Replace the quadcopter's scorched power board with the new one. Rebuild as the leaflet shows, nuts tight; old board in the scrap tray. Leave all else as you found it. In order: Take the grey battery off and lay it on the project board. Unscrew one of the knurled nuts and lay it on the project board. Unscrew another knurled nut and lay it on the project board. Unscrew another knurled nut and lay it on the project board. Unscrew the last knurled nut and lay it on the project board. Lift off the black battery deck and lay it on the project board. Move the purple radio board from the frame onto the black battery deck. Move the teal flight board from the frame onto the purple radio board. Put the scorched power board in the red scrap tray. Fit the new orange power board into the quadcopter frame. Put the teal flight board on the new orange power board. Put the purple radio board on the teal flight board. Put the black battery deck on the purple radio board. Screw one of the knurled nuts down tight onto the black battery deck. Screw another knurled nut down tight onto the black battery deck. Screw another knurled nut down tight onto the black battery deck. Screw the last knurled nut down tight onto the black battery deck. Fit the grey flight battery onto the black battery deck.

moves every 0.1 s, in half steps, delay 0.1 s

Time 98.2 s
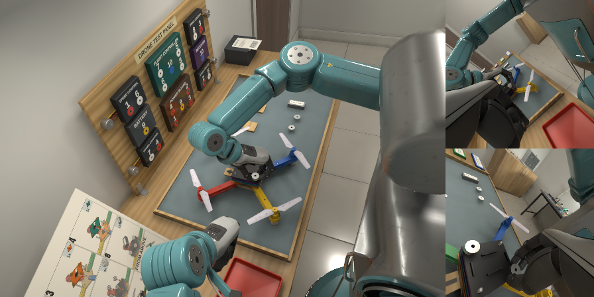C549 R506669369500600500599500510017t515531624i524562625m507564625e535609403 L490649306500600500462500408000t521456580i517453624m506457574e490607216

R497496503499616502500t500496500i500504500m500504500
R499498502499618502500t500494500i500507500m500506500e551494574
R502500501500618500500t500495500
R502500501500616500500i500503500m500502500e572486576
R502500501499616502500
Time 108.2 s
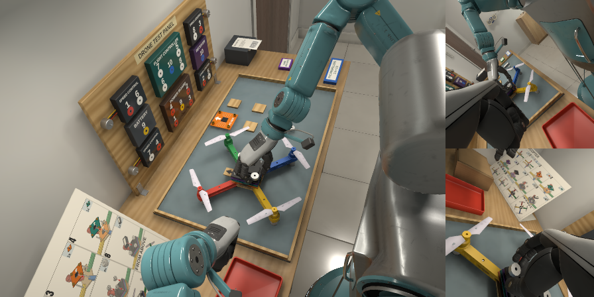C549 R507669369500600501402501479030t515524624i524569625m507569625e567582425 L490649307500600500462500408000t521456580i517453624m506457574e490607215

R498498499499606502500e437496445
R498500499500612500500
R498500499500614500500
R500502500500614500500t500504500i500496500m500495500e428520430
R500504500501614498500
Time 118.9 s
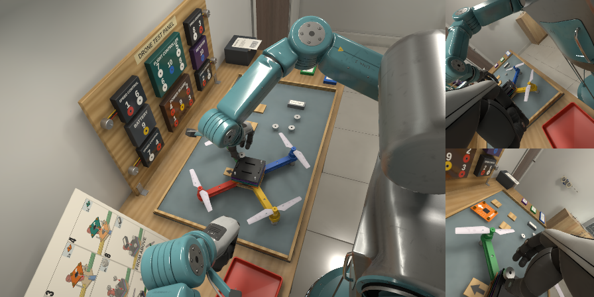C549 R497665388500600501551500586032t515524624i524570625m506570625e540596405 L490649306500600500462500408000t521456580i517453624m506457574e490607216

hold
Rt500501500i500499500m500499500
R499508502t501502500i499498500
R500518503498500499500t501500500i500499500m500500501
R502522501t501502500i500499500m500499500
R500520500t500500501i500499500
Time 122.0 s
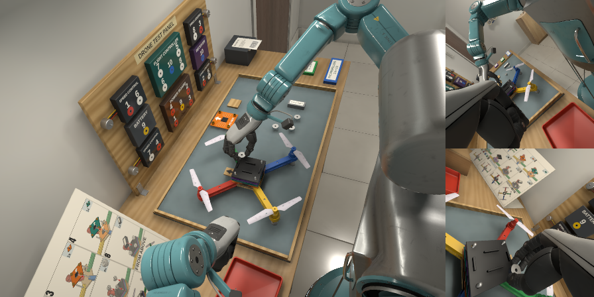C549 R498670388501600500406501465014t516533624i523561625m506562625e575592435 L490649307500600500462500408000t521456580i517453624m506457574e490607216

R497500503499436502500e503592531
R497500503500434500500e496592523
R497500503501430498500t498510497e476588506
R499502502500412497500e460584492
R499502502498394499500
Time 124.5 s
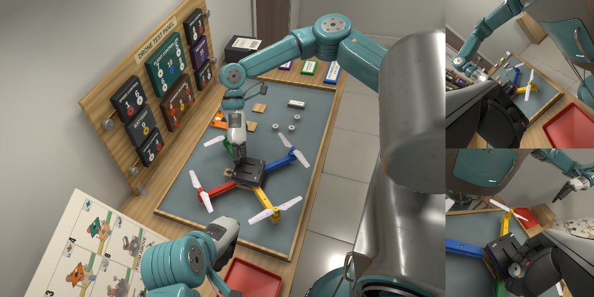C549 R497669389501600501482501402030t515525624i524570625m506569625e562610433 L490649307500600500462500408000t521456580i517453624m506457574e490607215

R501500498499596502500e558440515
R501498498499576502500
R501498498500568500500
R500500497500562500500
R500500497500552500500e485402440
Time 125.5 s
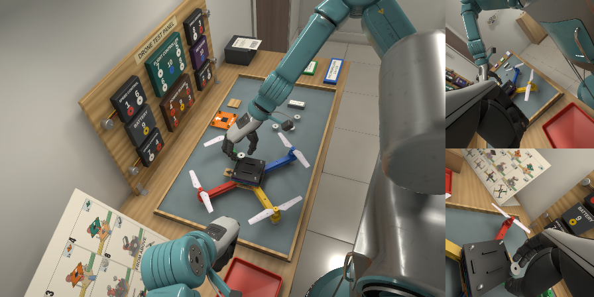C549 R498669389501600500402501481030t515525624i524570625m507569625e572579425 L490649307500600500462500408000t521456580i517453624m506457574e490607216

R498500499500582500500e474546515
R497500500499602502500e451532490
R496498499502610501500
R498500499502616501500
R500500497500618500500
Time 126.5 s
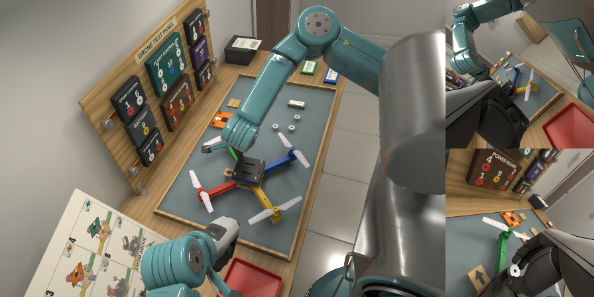C549 R497669388500600500518500598021t515528624i524565625m507564625e544592408 L490649306500600500462500408000t521456580i517453624m506457574e490607216

R500500500502554501500
Rt502501500i500499500
Rt503506499i500497499m499497499
R499502502500500500500t504510497i499495498m499496498
Rt504512497i499494498m499495498
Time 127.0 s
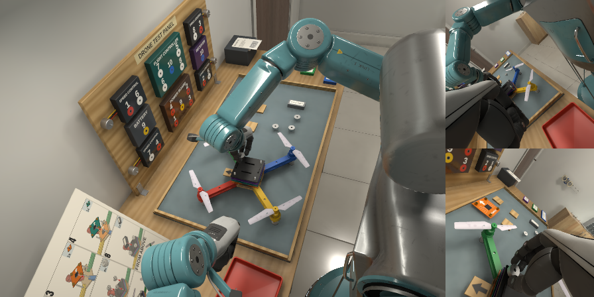C549 R497670388500600500551500586014t512531624i524561625m506560625e539596403 L490649306500600500462500408000t521456580i517453624m506457574e490607216

R499500502t504512497i499494498m500495498
Rt503510498m500496499
R499500502500496500500t503511497
R499500502500460500500
R499500502500414500500m500496498e527472527
R502500501500390500500i499494498
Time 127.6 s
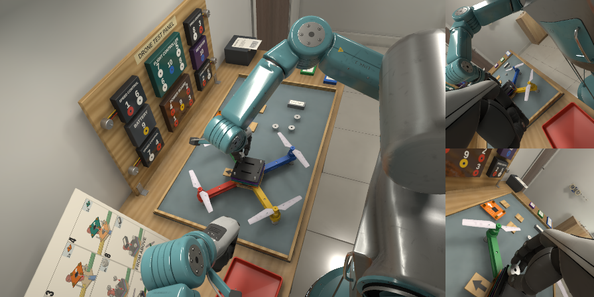C549 R497670388500600500532500595013t513532624i524561625m506559625e540595404 L490649306500600500462500408000t521456580i517453624m506457574e490607216

R502500501500384500500e551486566
R502500501498384499500
R500500500498384499500
R501500498499384502500e577500573
R503500500499384502500t500511497i499493498
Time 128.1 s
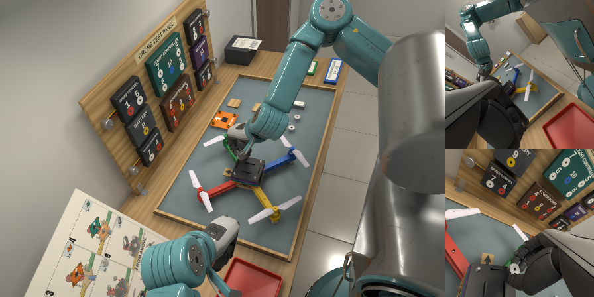C549 R497670389501600500432500573013t514532624i524562625m506559624e554592421 L490649307500600500462500408000t521456580i517453624m506457574e490608216

R503500500498388499500
R502500501498396499500e569512545
R502500501500408500500
R500500503500422500500
R500500503498434499500
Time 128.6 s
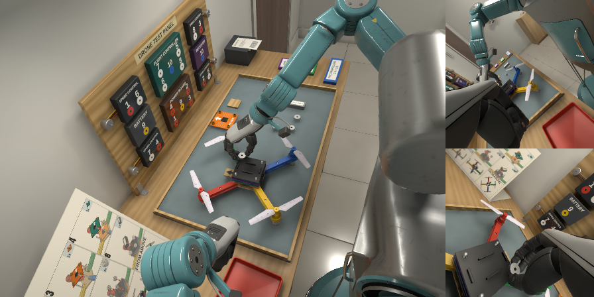C549 R498670388500600501401500486013t513533624i524562625m506559625e573594435 L490649307500600500462500408000t521456580i517453624m506457574e490607215

R497500503498438499500e508530515
R496500502500436500500e504568524
R497500503499432502500e501584524
R499500502500432500500e488588514
R499500502500424500500e473582501
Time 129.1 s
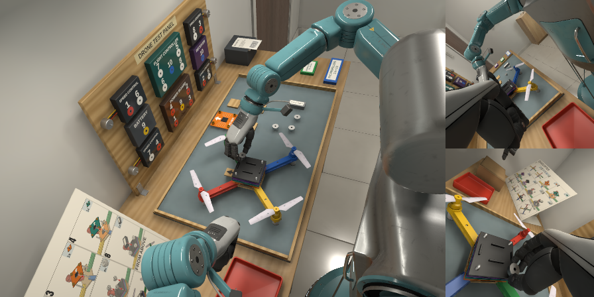C549 R498670389500600500431500428013t513533624i524562625m506559624e575610440 L490649307500600500462500408000t521456580i517453624m506457574e490607216

R499502504500406500500
R499502502500392500500t500509497m500496499
R498500499500384500500
R498500499500382500500
R499502502502382501500e408494426
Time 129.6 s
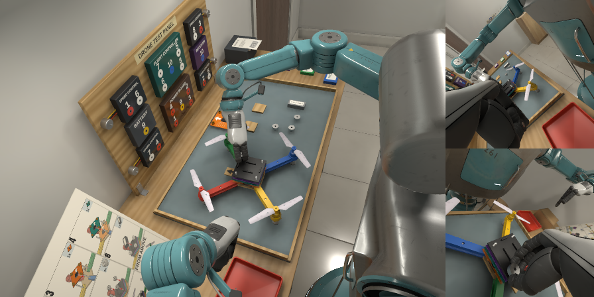C549 R497669389500600499511499401013t513533624i524562625m506559625e561621434 L490649307500600500462500408000t521456580i517453624m506457574e490607216

R499502502502384501500
R497500500503384500500e427482416
R497500500503382500500e442472420
R497500500503382503500e457462433
R497500500502398501500t500506499i499495499m500497499e473458448
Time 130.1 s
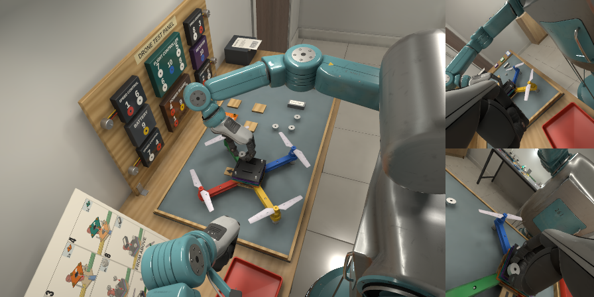C549 R497670388500600499596499474013t513533624i524562625m506559625e538616410 L490649307500600500462500408000t521456580i517453624m506457574e490607216

R499500502503438500500t500501500i500499500m500499500
R499500502504492501500t500499500i500501500m500501500
R499500502503554503500t500499500i500502500m500502500
R499498504502598501500t500498500i500502500m500502500e525506542
R500498503500614500500t500497500i500503500m500502500
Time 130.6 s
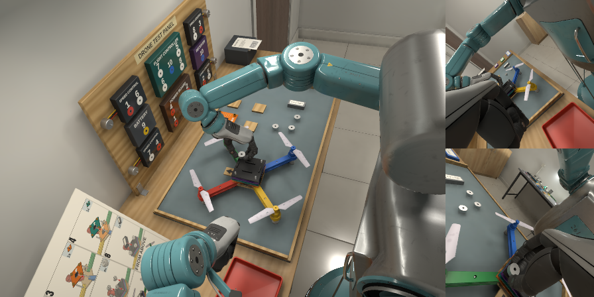C549 R497669389500600500593500463017t512531624i524564626m507562626e539614411 L490649307500600500462500408000t521456580i517453624m506457574e490607216

R500498503500618500500t501493500i500506500m500508500e553496573
R502500501500618500500t502494500
R502500501500618500500m500506500e581490581
R502498501499618502500i499501500m500502500e593478575
R502498501499618502500t501500501
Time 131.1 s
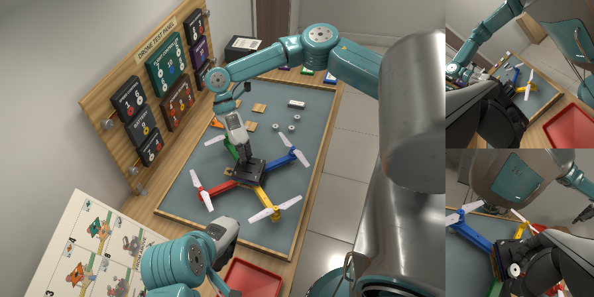C549 R497669389501600501521501402030t514524624i524569626m507570626e553612427 L490649307500600500462500408000t521456580i517453624m506457574e490607216

R503500500499618502500e590462549
R501500498499610502500t501500500
R503498497499592502500
R503498497499574502500e530432492
R501498498499566502500
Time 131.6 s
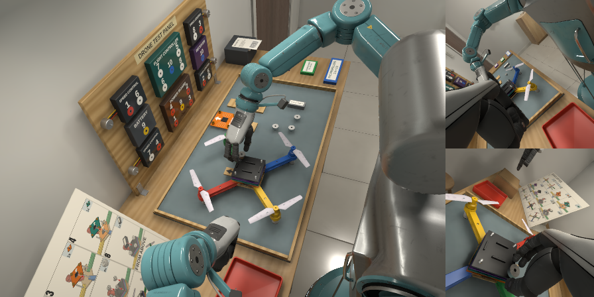C549 R498669389500600501427501432030t515524624i524569626m507570626e574597436 L490649307500600500462500408000t521456580i517453624m506457574e490607216

R501500498500558500500
R501500498500548500500
R500500500500542500500e482426443
R501500498498542499500e490462468
R501500498498542499500e499508504
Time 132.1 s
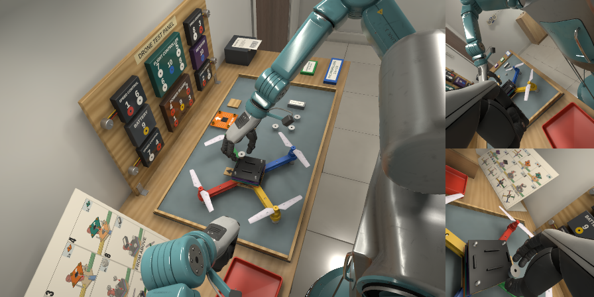C549 R498669389500600501406501467030t515524624i524569626m507570626e572580426 L490649306500600500462500408000t521456580i517453624m506457574e490607216

R500500500500548500500e503538528
R497500500500570500500e491548529
R498498499502592501500e464544506
R498498499502606501500
R498500499500614500500
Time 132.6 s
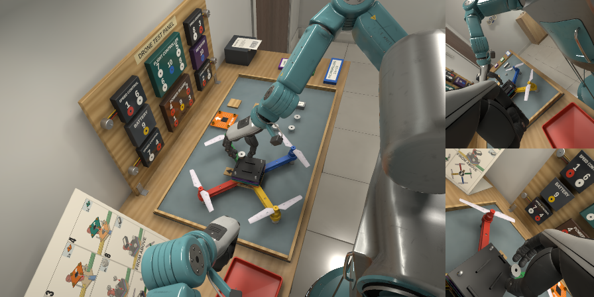C549 R498669389501600500405501530031t515524624i524569626m507570626e569587429 L490649307500600500462500408000t521456580i517453624m506457574e490607216

R498500499500616500500
R498500499502618501500t500501500i500497500m500498500
R498502499503618500500t500504500i500494500m500494500
R500506500501618498500
R500506500500618500500t500504500i500494500m500494500
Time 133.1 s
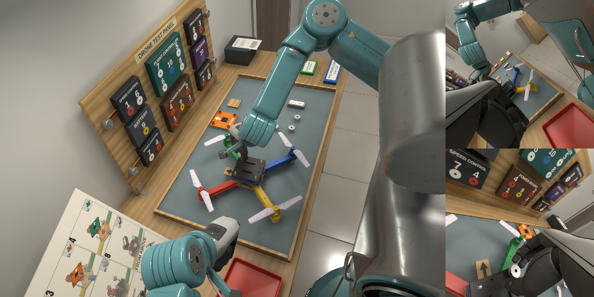C549 R497669388500600500482500598025t515526624i524566626m507567626e548590413 L490649307500600500462500408000t521456580i517453624m506457574e490607216

R500504500500614500500t500504500i500495499m500495499
R500502497501580498500t500504500e473524470
R498500499500534500500t502504500i500499499m500499499
R500500500500472500500t503502499i500498499m500498499
R500500500500416500500t504505499i499496499m500497499
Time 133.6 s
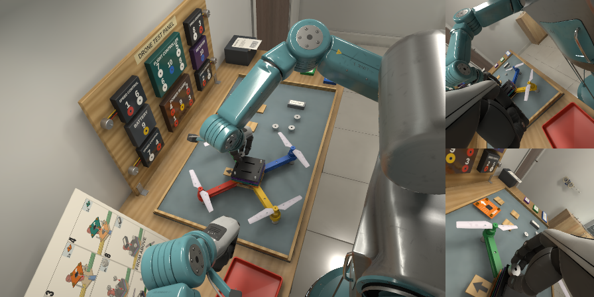C549 R497670388500600500547500588017t512530624i524562625m507563625e539597404 L490649307500600500462500408000t521456580i517453624m506457574e490607216

R500500500500390500500t502509497i499494498m499494498
R500500500499384502500t501510497i499493498
R500500500499384502500t500510497i499492498
R501498498500384500500e569486568
R503498500498384499500
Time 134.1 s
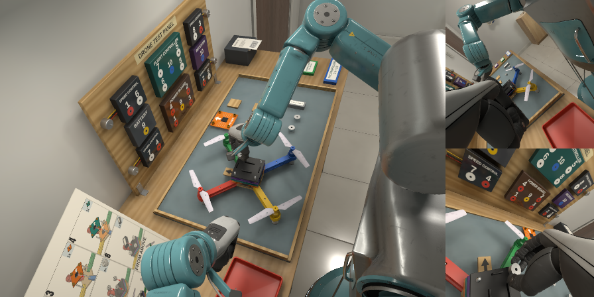C549 R497670389500600500440500580014t514532623i524561625m506560625e554591420 L490649307500600500462500408000t521456580i517453624m506457574e490607215

R503500500498384499500t500509497e586506572
R500500503500388500500
R500500503500396500500
R502500504498408499500e554508532
R502500504498424499500
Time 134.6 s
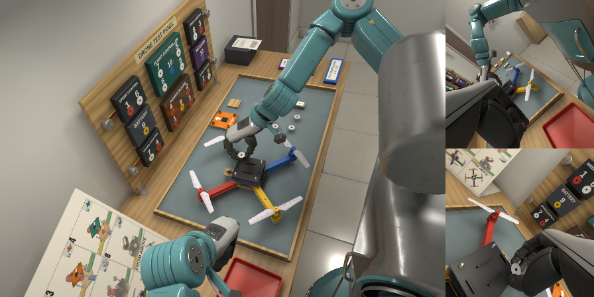C549 R498670388501600501400501493014t514532623i524561625m506560625e573594435 L490649307500600500462500408000t521456580i517453624m506457574e490607215

R500500503498434499500
R497500503499438502500t499509498e511528515
R496500502499436502500e509566526
R497498503500432500500e498590524
R497500503500430500500t500511497e490590515
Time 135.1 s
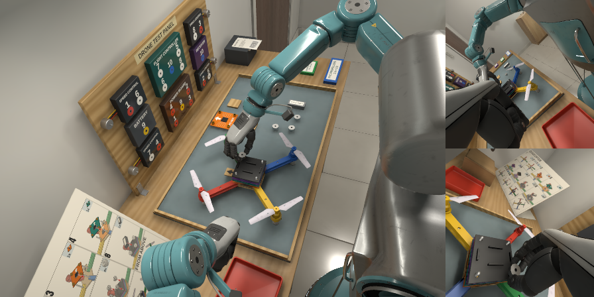C549 R498670389500600500419500442014t513531624i524560625m506560624e576601438 L490649307500600500462500408000t521456580i517453624m506457574e490608216

R499500502500424500500e472584500
R499500502501408498500
R499502502501392498500
R499500502500384500500
R497500500500382500500e408510436
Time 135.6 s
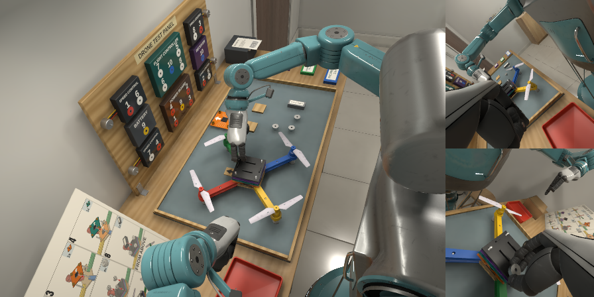C549 R497670389500600500500500400014t513532624i524561625m506560625e561621434 L490649307500600500462500408000t521456580i517453624m506457574e490607216

R498500499500382500500e407492425
R498500499503382500500
R498500499503382500500e424486416
R498500499503382500500e439472420
R498500499503382500500e454462430
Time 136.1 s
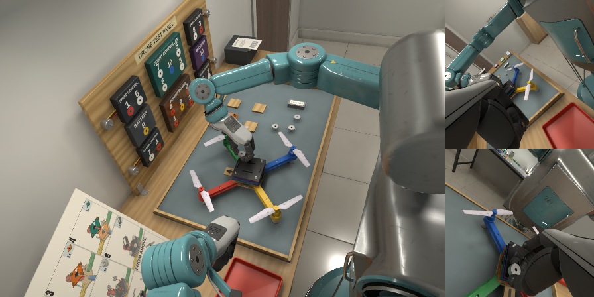C549 R497670389500600499588499453013t513532624i524561625m506560625e541618414 L490649307500600500462500408000t521456580i517453624m506457574e490607216

R498498499503398500500t499506499i499495499m500497500e471462447
R498498499503438500500t500501500i500499500m500499500
R497500500504472501500t500499500i500501500m500501500
R499500502t500499500i500502500m500502500
R499500502502498501500t500498500m500503500
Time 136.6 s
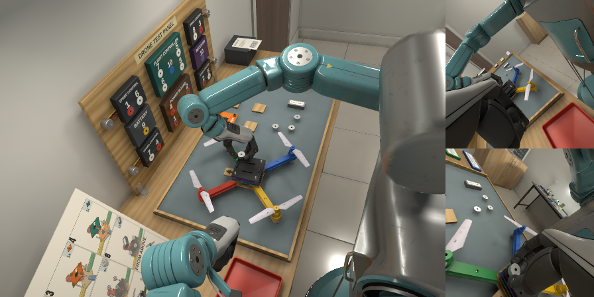C549 R497670388501600500600499503016t513531624i524562626m506561625e537613406 L490649307500600500462500408000t521456580i517453624m506457574e490607216

Rt500497500i500502500m500503500
Rt501494500i500507500m500506500
Rm500506500
Rt502496500i499504499
hold
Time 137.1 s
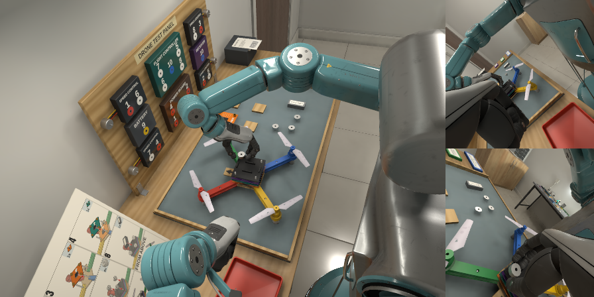C549 R497670389500600500600500503028t513525624i524569626m506568625e537613407 L490649307500600500462500408000t521456580i517453624m506457574e490607216

R500500500500508500500e500494500
R500498500500546500500e508498512
R502498501500588500500
R502498501500608500500e533508554
R500498503500614500500
